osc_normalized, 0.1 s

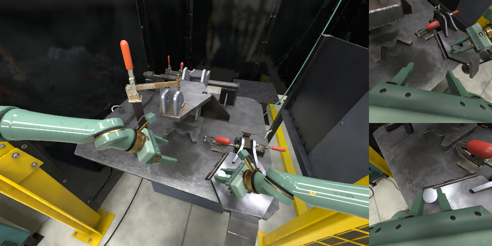R 477 -27 58, 34 64 -69, 89 -46 1, 31. L 454 172 157, 46 -53 -71, -76 -65 1, 81. Base. Head 17 41. Camera 174 25 564, 72 22 -66, 30 -95 0

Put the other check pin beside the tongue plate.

[-0.002, 0.000, -0.015, 0.000, 0.000, 0.000, 1.00, 0.000, 0.000, 0.000, 0.000, 0.000, 0.000, -0.47, 0.000, 0.000, 0.000, 0.000, 0.000]
